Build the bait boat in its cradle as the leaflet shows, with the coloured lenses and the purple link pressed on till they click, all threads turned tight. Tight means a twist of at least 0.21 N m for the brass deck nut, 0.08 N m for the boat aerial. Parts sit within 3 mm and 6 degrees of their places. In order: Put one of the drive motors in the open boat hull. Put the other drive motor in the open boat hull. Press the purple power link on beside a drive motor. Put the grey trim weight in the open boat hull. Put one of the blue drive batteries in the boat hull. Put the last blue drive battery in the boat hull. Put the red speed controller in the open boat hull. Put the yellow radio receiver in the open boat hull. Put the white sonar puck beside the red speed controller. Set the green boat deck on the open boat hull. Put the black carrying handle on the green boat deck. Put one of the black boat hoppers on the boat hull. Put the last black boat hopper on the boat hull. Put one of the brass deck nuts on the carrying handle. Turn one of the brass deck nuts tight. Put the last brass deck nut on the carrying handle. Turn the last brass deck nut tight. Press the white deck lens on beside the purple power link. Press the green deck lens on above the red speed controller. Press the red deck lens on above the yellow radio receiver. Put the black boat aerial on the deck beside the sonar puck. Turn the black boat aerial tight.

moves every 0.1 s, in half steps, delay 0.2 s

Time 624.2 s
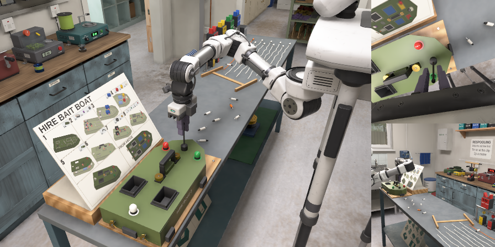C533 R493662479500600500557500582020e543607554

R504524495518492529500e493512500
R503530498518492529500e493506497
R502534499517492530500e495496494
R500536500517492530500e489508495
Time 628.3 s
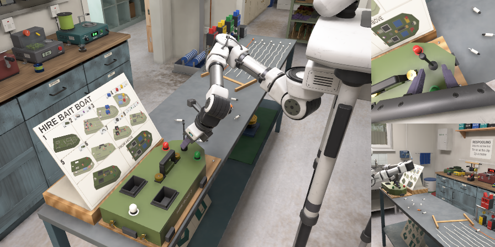C533 R497671476458585533563501578042e533607545

R528412480502500499540
R523420481500500500540
R518438484500500500540
R513456491499500498531
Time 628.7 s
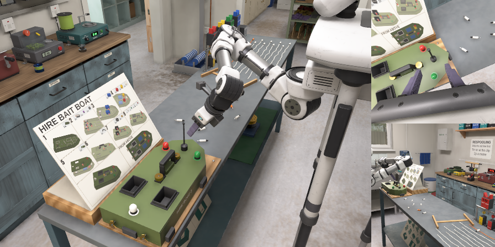C533 R504652471458585533562500578065e535597541

R506476495
hold
hold
hold
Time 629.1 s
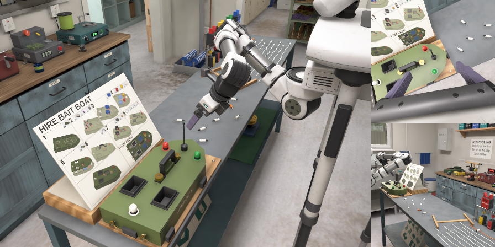C533 R508641468459585533562500578110e537593539

hold
hold
hold
hold
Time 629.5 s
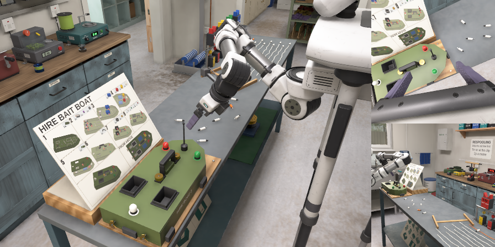C533 R507641468459585533562500578110e537593539

hold
hold
hold
hold
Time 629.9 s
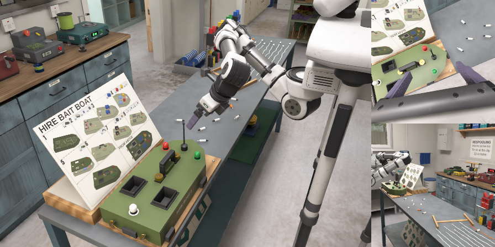C533 R507641468459585533562500578110e537593539

done
